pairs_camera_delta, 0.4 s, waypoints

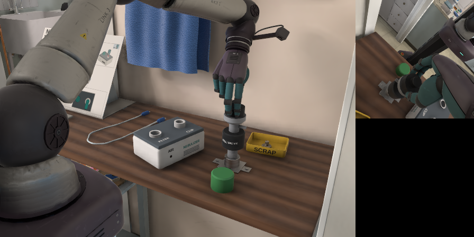R 144 -28 845, 1 91 41, -35 38 -85, 38, tips 14 20 124, 24 72 125, 6 73 125, -10 43 56, -22 41 51. Base. Camera 489, -1 -91 -41

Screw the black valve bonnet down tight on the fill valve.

position x=-1 y=+0 z=+1 rotation rx=+0.0 ry=+1.9 rz=+1.1 grip=-15 thumb thumb_x=+6 thumb_y=+40 thumb_z=-15 index index_x=-3 index_y=-23 index_z=-7 middle middle_x=+0 middle_y=-21 middle_z=-7 ring ring_x=+0 ring_y=+0 ring_z=+0 little little_x=+1 little_y=-1 little_z=+1 | base forward=+0 left=+0 turn_left=+0.0
